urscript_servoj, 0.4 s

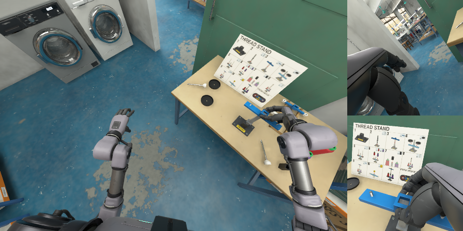R joints 2 47 119 33 -67 71, 532 -411 199, 33 43 -84, 80 -60 1, 24, tips 16 28 124, 22 67 125, 5 67 124, -12 43 55, -28 41 51. L joints -22 2 137 -5 -53 5, 408 291 119, 43 6 -90, -90 -4 -43, 96, tips 15 12 123, 26 -105 124, 5 -106 125, -16 -106 122, -40 -102 103. Torso joints 369. Base. Head 9 67. Camera 218 9 739, 39 6 -92, 16 -99 0
servoj([0.0428, 0.8203, 2.0793, 0.5702, -1.1721, 1.2328]) # right
rq_move(191) # right
set_thumb([0.016, 0.028, 0.124]) # right
set_index([0.022, 0.067, 0.125]) # right
set_middle([0.005, 0.067, 0.124]) # right
set_ring([-0.012, 0.043, 0.055]) # right
set_little([-0.028, 0.041, 0.051]) # right
servoj([-0.3848, 0.0352, 2.3908, -0.0881, -0.9228, 0.0844]) # left
rq_move(0) # left
set_thumb([0.015, 0.012, 0.123]) # left
set_index([0.026, -0.105, 0.124]) # left
set_middle([0.005, -0.106, 0.125]) # left
set_ring([-0.016, -0.106, 0.122]) # left
set_little([-0.040, -0.102, 0.103]) # left
set_torso([0.369])
set_base([0.000, 0.000, 0.0000])
set_head([0.1602, 1.1629])

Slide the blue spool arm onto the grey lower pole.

servoj([0.0058, 0.7248, 2.0078, 0.5044, -1.0972, 1.1575]) # right
rq_move(230) # right
set_thumb([0.019, 0.055, 0.113]) # right
set_index([0.021, 0.050, 0.120]) # right
set_middle([0.005, 0.055, 0.120]) # right
set_ring([-0.012, 0.043, 0.056]) # right
set_base([0.000, 0.000, 0.0001])
